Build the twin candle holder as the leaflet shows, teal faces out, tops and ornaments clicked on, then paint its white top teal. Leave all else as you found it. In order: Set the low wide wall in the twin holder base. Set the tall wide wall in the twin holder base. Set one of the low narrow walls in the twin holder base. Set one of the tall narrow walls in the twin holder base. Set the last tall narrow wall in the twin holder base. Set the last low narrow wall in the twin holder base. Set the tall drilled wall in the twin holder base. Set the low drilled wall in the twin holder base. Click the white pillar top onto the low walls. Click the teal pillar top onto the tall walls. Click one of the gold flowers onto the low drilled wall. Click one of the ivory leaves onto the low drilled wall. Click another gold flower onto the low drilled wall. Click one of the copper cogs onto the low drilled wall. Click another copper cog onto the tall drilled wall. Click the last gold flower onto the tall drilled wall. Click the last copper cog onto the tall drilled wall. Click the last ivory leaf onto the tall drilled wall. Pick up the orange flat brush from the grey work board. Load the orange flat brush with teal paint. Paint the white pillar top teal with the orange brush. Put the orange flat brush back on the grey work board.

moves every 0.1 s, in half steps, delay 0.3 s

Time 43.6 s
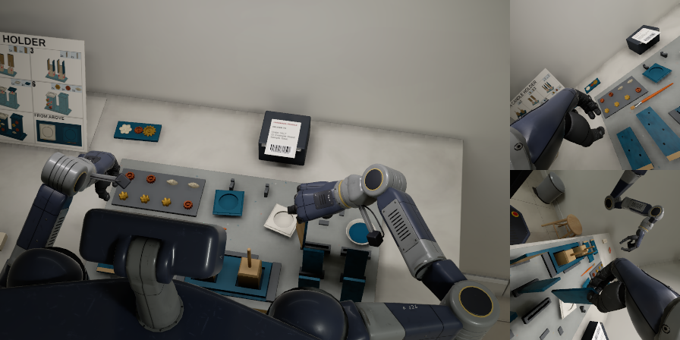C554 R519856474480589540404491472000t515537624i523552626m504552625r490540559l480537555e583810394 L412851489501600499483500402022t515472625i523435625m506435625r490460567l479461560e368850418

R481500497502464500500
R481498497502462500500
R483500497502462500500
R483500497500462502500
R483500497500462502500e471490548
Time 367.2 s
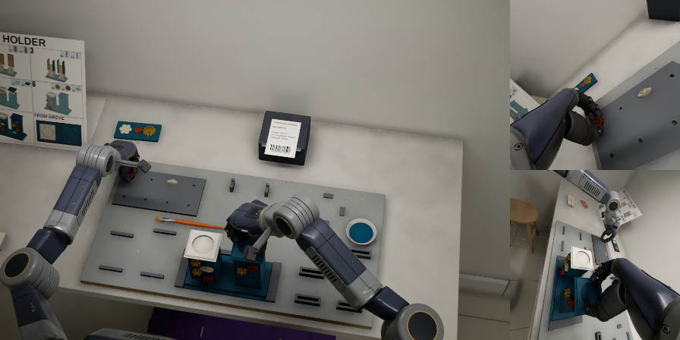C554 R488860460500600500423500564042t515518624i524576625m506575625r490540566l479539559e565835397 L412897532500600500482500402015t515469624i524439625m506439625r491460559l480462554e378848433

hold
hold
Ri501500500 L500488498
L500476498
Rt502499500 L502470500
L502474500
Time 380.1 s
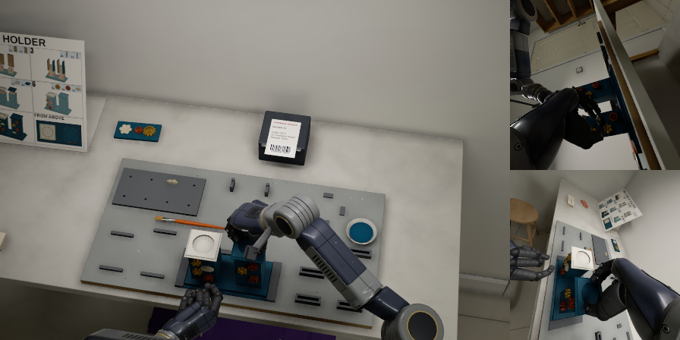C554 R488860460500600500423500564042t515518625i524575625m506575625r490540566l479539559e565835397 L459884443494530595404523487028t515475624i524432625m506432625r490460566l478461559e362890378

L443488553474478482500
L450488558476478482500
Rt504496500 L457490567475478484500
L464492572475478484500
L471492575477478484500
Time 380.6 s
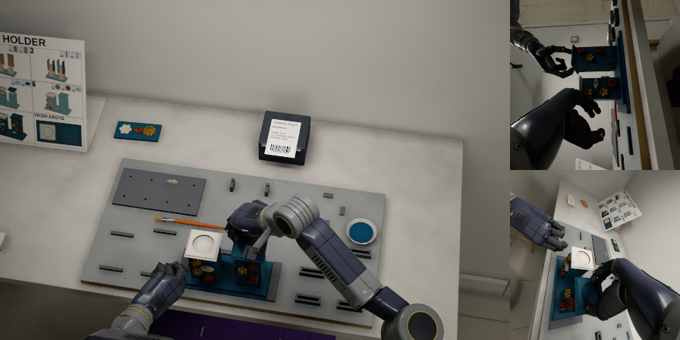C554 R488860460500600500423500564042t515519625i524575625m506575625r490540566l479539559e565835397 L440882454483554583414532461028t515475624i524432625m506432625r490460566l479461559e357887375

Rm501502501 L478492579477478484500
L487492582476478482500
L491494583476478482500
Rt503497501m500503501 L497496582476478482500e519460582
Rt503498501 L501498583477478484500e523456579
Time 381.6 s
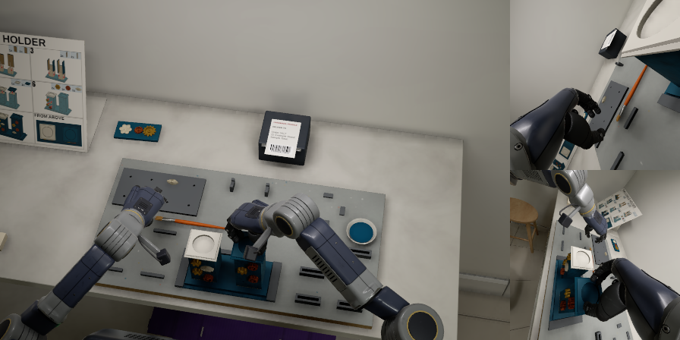C554 R488860460500600500423500564042t515518624i524575625m507575625r490540566l479539559e565835397 L430881495481590539450525417028t515475624i524432625m506432625r490460566l479461559e370876413

L520518578479478484500
L521520571479480486500
Rm499503501 L521522561481482487500
L517520546486486490500
L508514533493490493500
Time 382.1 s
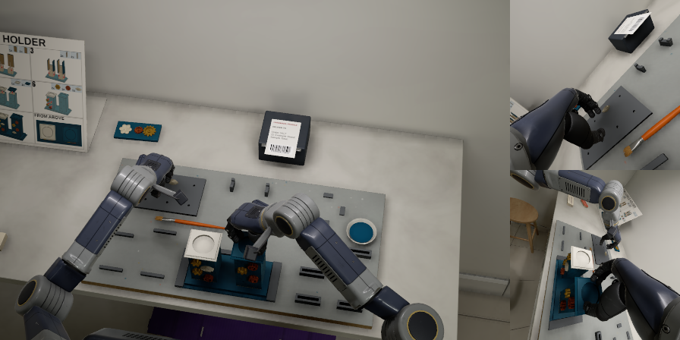C554 R488860460500600500423500564042t515518624i524575625m507575625r490540566l479539559e565835397 L435885517492599513471510405028t515475624i524432625m506432625r490460566l479461559e384865429

Rt503497500 L501508516497494496500
L499502504
hold
Rt503498501i500500501
hold
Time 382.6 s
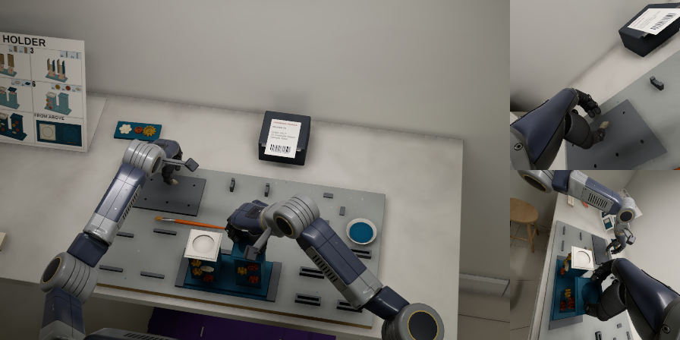C554 R488860460500600500423500564042t515519624i524575625m506576625r490540566l479539559e565835397 L440890527500600500482500402028t515475624i524432625m506432625r490460566l479461559e396856435

hold
Rm500502501
Ri500501500 L498500500
Rm501502501
L498500500
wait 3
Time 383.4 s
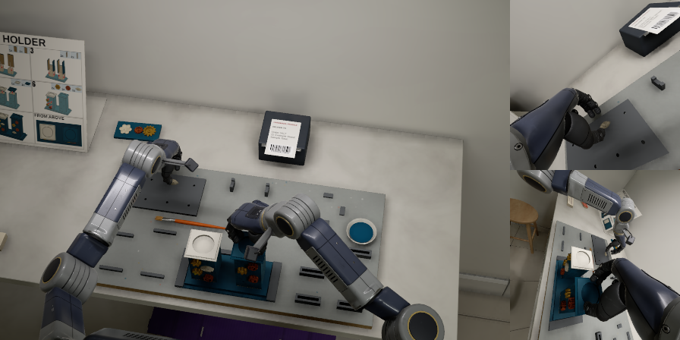C554 R488860460500600500423500564042t515519624i524575625m506576625r490540566l479539559e565835397 L439890527500600500482500402028t515475624i524432625m506432625r490460566l479461559e396856435

L500516500
L498530498
L498536498e497508496
Rm500501501 L498528500
Rt502498501i500501500 L500516498
L502506498
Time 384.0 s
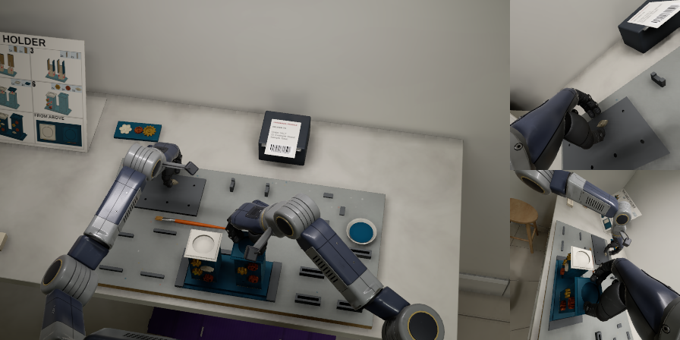C554 R488860460500600500423500564042t515519624i524575625m506576625r490540566l479539559e565835397 L439894527500600500482500402028t515475624i524432625m506432625r490460566l479461559e396858435

hold
hold
Lt501496500i500505500m500505500
Ri500499500
Li500505500m500505500
Lt500496500i500505500m500505500
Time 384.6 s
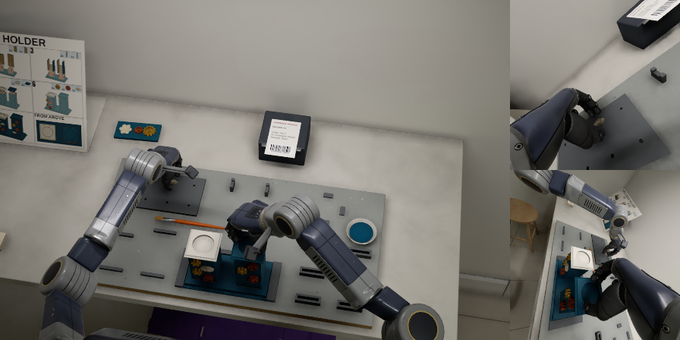C554 R488860460500600500423500564042t515519625i524576625m506576625r490540566l479539559e565835397 L439897528500600500483500402028t514475624i524432625m506432625r490460566l479461559e396858434

Lt500496500i500505500m500505500
Lt500495500i500505500m500505500
Rt502497500 Lt500495500i500505500m500505500
Lt500494500i500505500m500505500
Lt501494500i500506500m500505500
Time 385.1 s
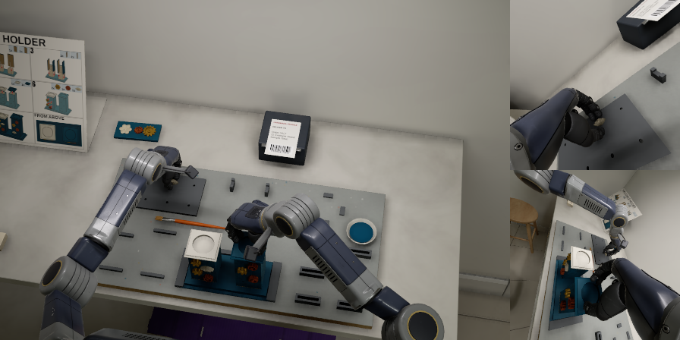C554 R488860460500600500423500564042t515519625i524575625m506576625r490540566l479539559e565835397 L439897527500600500482500402016t515472624i524441625m506440625r490460566l479461559e396858434

Rm501501501 Lt501493500i500501500m500500499
Ri500501500 Lt501496499i499502499m500501499
Lt501492497i498504498m500503498r500500499l500500499
Lt501489496i498507498m500506498r500500497l500500497
Lt501487496i498507498m500507498
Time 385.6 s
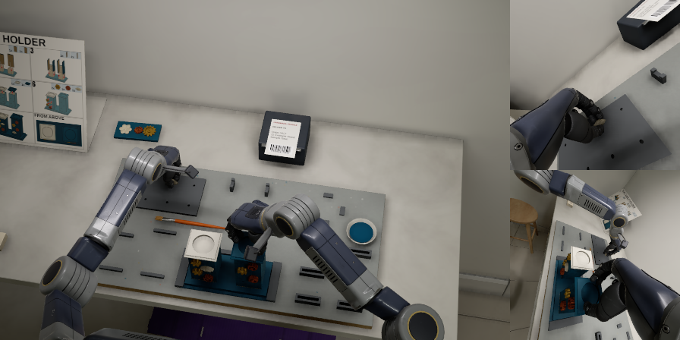C554 R488860460500600501423499564042t515518624i524575625m506575625r490540566l479539559e565835397 L439897528500600500482500402008t515468625i525445626m506444625r490460566l479461559e396858434

Rt501498501 Lr500500497
Rm500501501 Lr500500497l501499498
Ll501499498
Rt501498501 Lr500500497l501499498
Lr500500497l500500498
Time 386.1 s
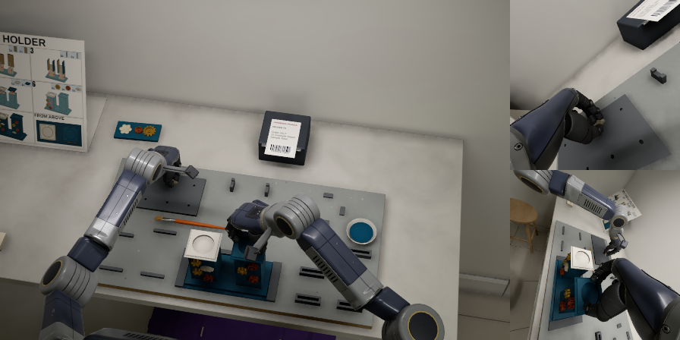C554 R488860460500600501424499565042t515518624i524575625m507575625r490540566l479539559e565835397 L439897528500600501482501402006t514466624i523446626m507445626r490460563l479461556e396858434

Li499504498m499504497l501501499
hold
Rt501498500
Lm500505498l501501501
hold
Rm500501500
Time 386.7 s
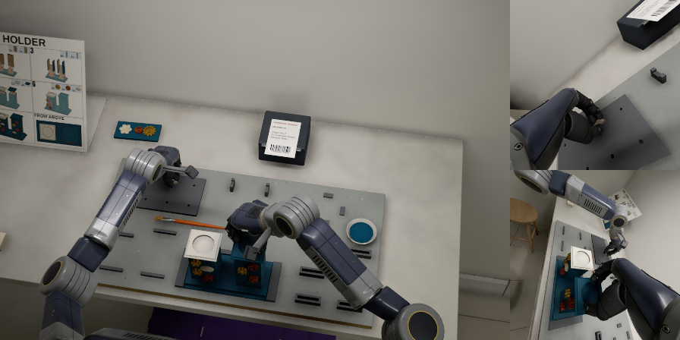C554 R488860460500600500424500564042t515519625i524576625m506576626r490540566l479539559e565835397 L439897528500600501482501402006t514466624i523445626m506445625r490460559l479460553e396858434

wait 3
Ri500499500
Rm500500501
hold
hold
L500490498
L500476498
L500470500
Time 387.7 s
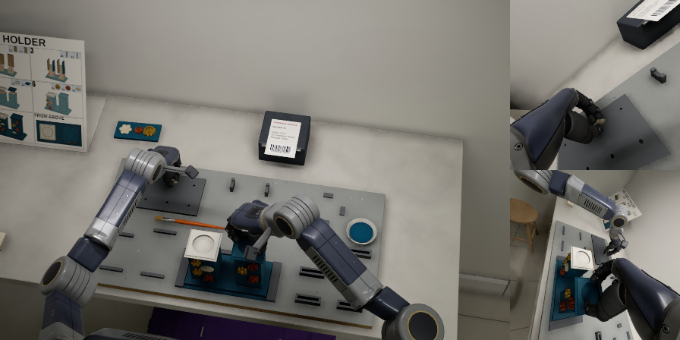C554 R488860460500600500424500564042t515518624i524575625m506575625r490540566l479539559e565835397 L439897528500600500482500402006t515466624i523445626m507445625r490460559l479461554e396858434

L500474498
hold
Rt502499501 L500496500
L500500500
Rt502500501
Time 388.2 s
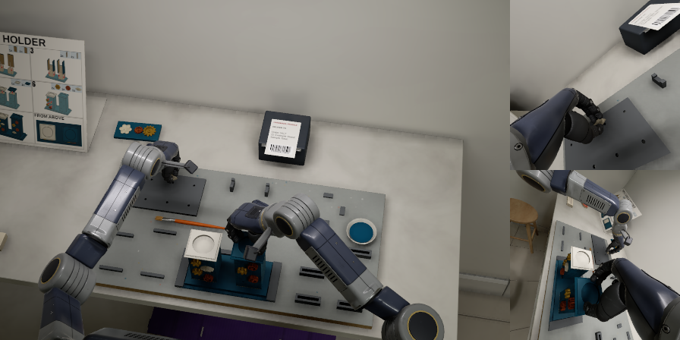C554 R488860460500600500424500564042t515518624i524575625m506575625r490540566l479539559e565835397 L439891527500600500482500402006t515466624i524444626m507445625r490460559l479461554e395856435

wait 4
L502500498
hold
hold
hold
L501474496508500499500
Rt501499500 L502446489516500497500
L502422479524500496500
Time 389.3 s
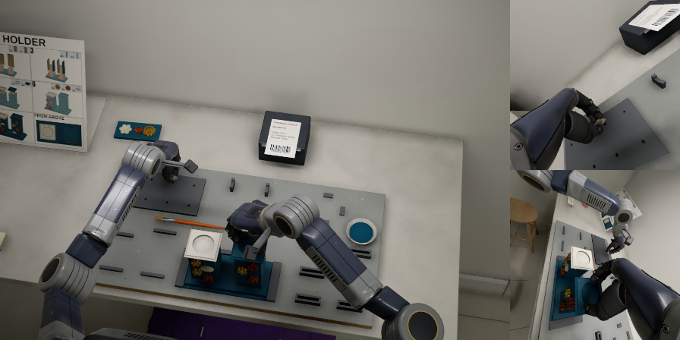C554 R488860460500600500423500564042t515519625i524575625m506576625r490540566l479539559e565835397 L439891527500600500483500402006t515466624i524444626m507445625r490460559l479461554e396856435

L504410469529500495500
L510408453531500494500e460518483
Ri500501500 L515414440531500494500e464518482
L519428425531500494500e469528477
L523440414531500494500
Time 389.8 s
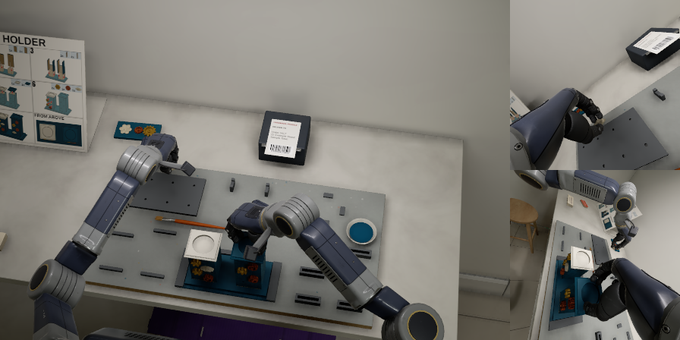C554 R488860460500600500423500564042t515518624i524575625m506575625r490540566l479539559e565835397 L440876524503598518483518403006t515466624i524444626m507445625r490460559l479461554e388860432

L525454406531500492500
L529468401529502495500
L530484397529500495500e497552462
Rm501500500 L533494394531500494500e504556455
L533504394531500494500e510562445
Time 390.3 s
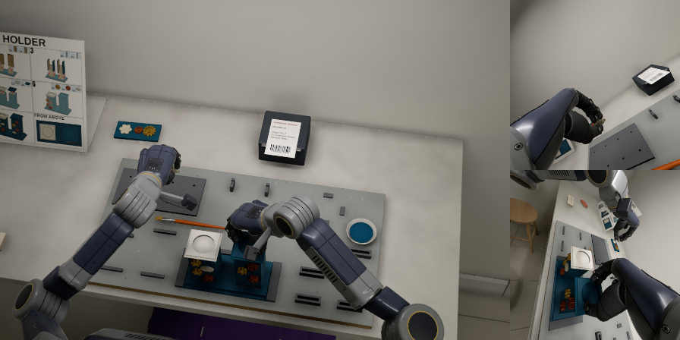C554 R488860460500600500424500564042t515518624i524575625m506575625r490540566l479539559e565835397 L446856504509588547485548414006t515466624i524444626m507445625r490460559l479461554e381869425

L536512396531500494500e515564436
L536520398531500494500e515566426
Ri500499500 L536526400532500496500e515566414
L537534402532500496500e509558407
L539540405530502495500e499542415
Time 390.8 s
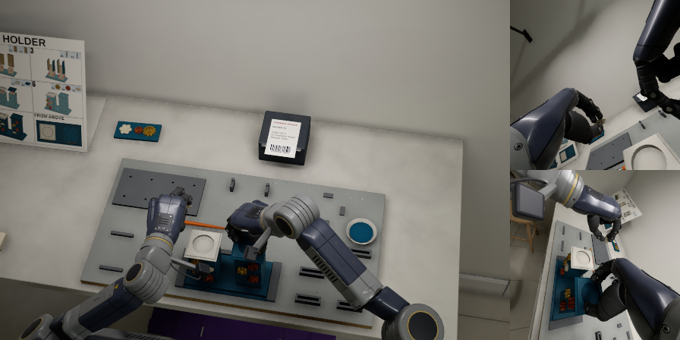C554 R488860460500600500424500564042t515518624i524576625m507575625r490540566l479539559e565835397 L454854476513569571488572432006t515466624i524444626m507445625r490460559l479461554e382885411

L542546409530502495500e490518447
Rt502499501m500500501 L545554412532500496500e491502485
Rm499500501 L548566420534500496500e503500504
L550574432533502494500
L551584456531502494500
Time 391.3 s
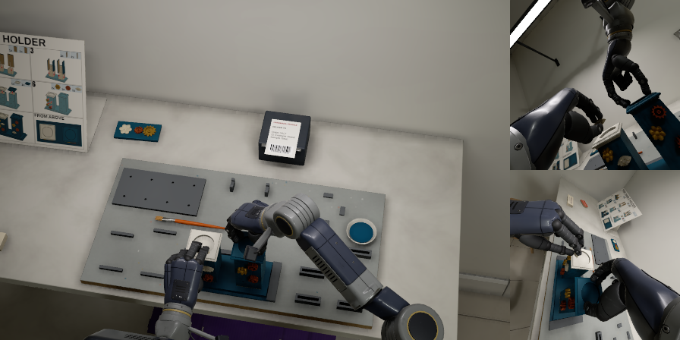C554 R488860460500600500424500564042t515518624i524576625m507575625r490540566l479539559e565835397 L465862451516544588493590456006t515466624i524444626m507445625r490460559l479461554e383897390

Rt502499500 L550592483532500496500
L543586514532500496500
L534574539528502497500
L522554543520502498500
Ri500501500 L512532534512502498500
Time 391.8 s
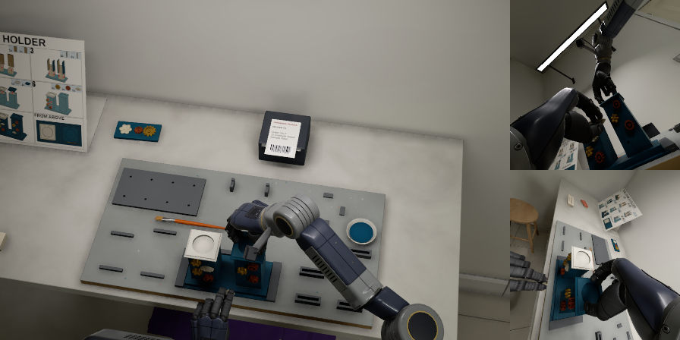C554 R488860459500600500423500564042t515519625i524575625m506575625r490540566l479539559e565835397 L478881437518514597498599486006t515466624i524444626m507445625r490460559l479461554e389900388

L507514527506500499500
L504504522
hold
hold
L498500500
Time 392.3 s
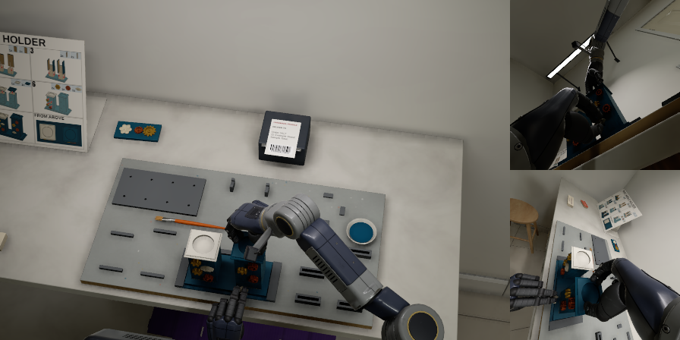C554 R488860459500600500423500564042t515518624i524575625m506575625r490540566l479539559e565835397 L483892446519496598500600504006t515466624i524444626m507445625r490460559l479461554e399901389

hold
hold
Rt503499501 L500500500496500499500
L502500502493498497500
Rm500501501 L501500506
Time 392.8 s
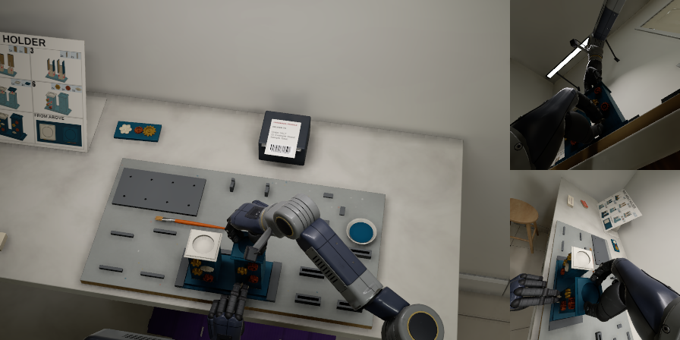C554 R488860459500600501423500564042t515518624i524576625m506575625r490540566l479539559e565835397 L483893448519496598500600504006t515466624i524444626m507445625r490460559l479461554e399900390

L501500506
L501498508
L501498508
hold
hold
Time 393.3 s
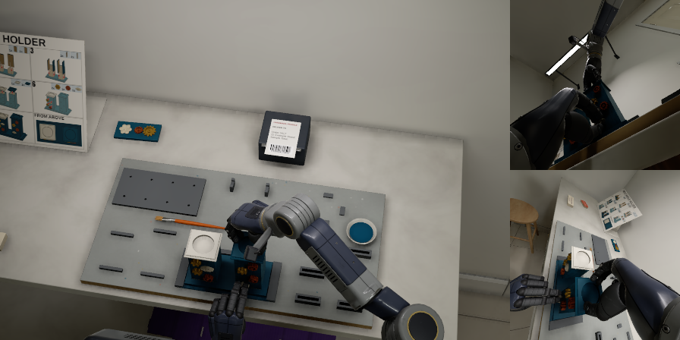C554 R488860459500600500423500564042t515519624i524576625m506575625r490540566l479539559e565835397 L484893449518499598501600501006t515466624i524444626m507445625r490460559l479461554e400901390

hold
L500502500t500494498i499503499m500503499
Lt499500500i500501500m500501500
L500504500t500502500i500498500m500499500
Rm501500500 Lt500503500i500497500m500497500
L499502496t500504500i500496500m500496500
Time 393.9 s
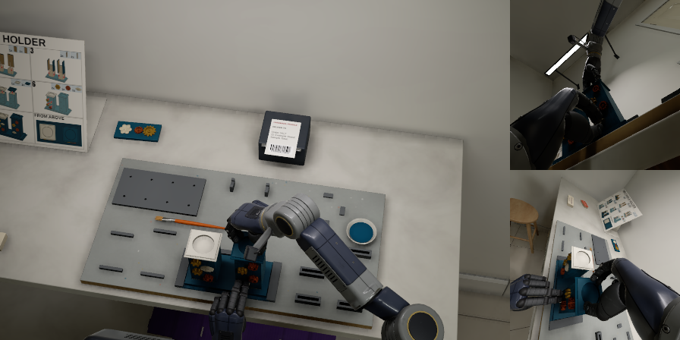C554 R488860459500600500423500564042t515519624i524576625m506575625r490540566l479539559e565835397 L484893450518499598501600501007t514466624i523444626m507444626r490460559l479461554e400900391

L496502489t500506500i500494499m500494499r500500502l500500501
Rt502498500m499500500 L495502485r500500503l500500503
L497500486t501506501i500497500m499497500r500500504
Ri500499500 L499500492t501506501r500499503
Li500501500r500499503l500500502
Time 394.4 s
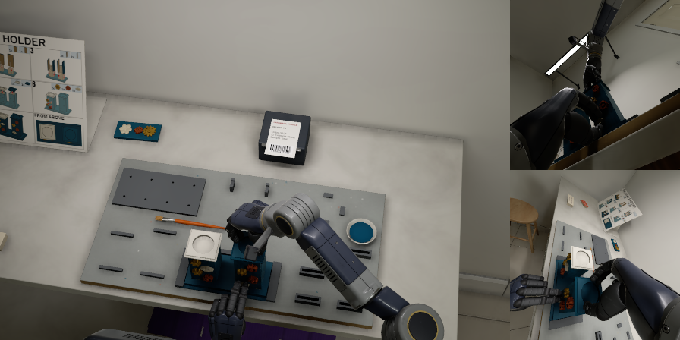C554 R488860460500600500423500564042t515519624i524576625m507576625r490540566l479539559e565835397 L484893448518499598501600501014t515468624i524439625m507439625r490460560l479461554e400901390

Li500501500r500500502
Rm500500501 Lr500500502l500500502
L500500498t500497501i500504500m500505500
Lt500495500i500506500e501504492
Lt500494500i500506500m500506500
Rt502499501 Lt500493500i500506500m500506500
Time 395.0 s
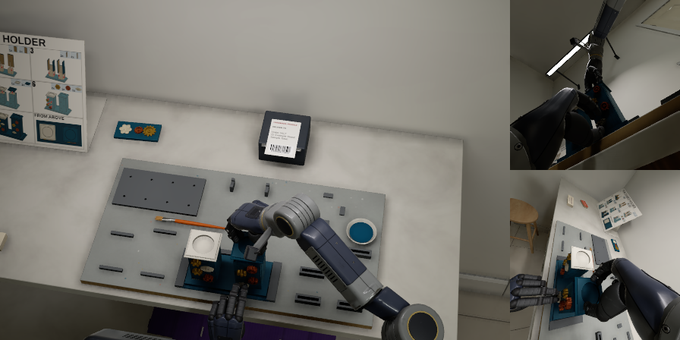C554 R488861460500600500423500564042t515518624i523575625m506575625r490540566l479539559e565835397 L484893447518499598501600501019t515471624i524437626m506437625r490460565l479461558e399901389

Ri501500501 Li500506500m500506500
Rm500501501 Lt500495500i500506500m500506500
L498500502t500494499m500502499
L501500506m500502499
L502500510t500496498i499503498m500503498
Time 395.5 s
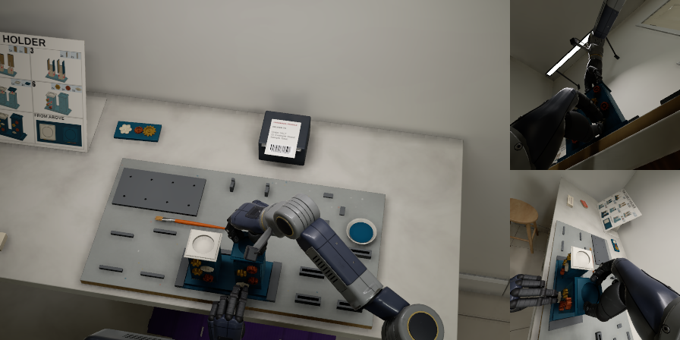C554 R488860460500600500423500564042t515518624i524575625m506575625r490540566l479539559e565835397 L484893446518499598501600501003t515464625i524446626m506445626r490460566l479461559e399901388

L502500512t501492497i498505498m500505498r500500498l500499498
Ri500500499 L503502514t501488495i498507497m499507496r500500497l501500497
Rm500501500 L504502520l501499497
L504504524r500500497l501499497
Lm500507497r500500497
